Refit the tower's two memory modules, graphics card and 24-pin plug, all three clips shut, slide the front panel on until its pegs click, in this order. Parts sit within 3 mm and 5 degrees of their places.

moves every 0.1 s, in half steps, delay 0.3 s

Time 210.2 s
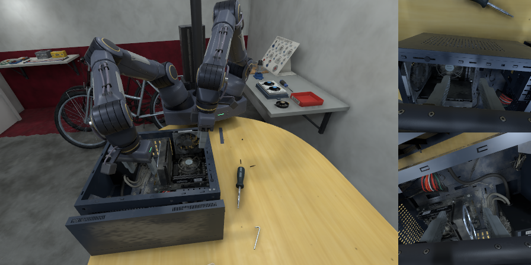C535 R449609356504598521401502513063e420535414 L495604384484599498509500400050e525511455

R518504498 L605484545501500492500
L605484545501502494500
L606486543501500494500
L604486543501500492500
L604486543
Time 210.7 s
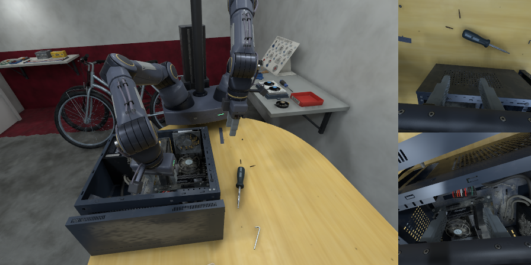C535 R466615351506596528401502513063e431544406 L526600396490599499509499400050e538501465

L608484543503500494500
L604486543501500492500
L604486543501500492500
R500498502 L600486542501500494500
L594486539501500494500
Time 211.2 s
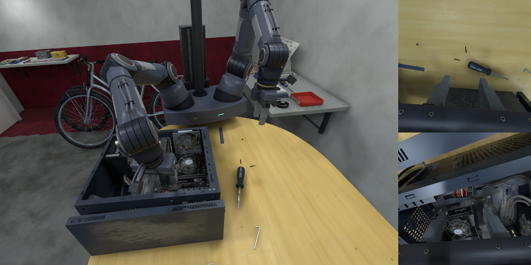C535 R466615351506596528401502513063e431544406 L551596406494600499508500400050e551496474

L569490530
L544494519
R500498502 L521496511500500498500
hold
hold
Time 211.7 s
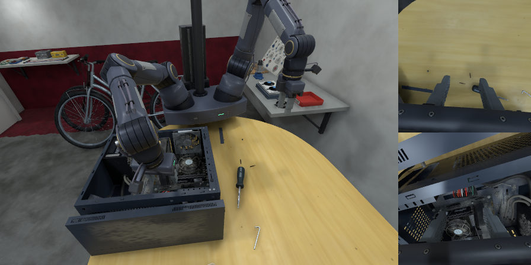C535 R466615351506596528401502513063e431544406 L578593416499600499508500400050e560494482

hold
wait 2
L498500500
R498498502
hold
hold
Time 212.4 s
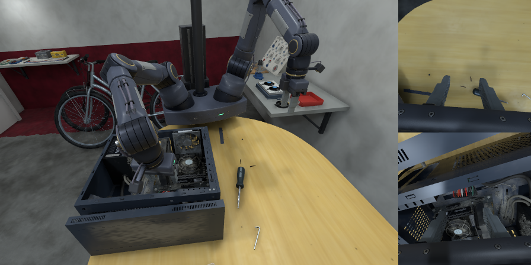C535 R466615351506596528401502513063e431544406 L581592417500600500508500400050e561494483

hold
R500506502
R500514500
R498528500
R498538498
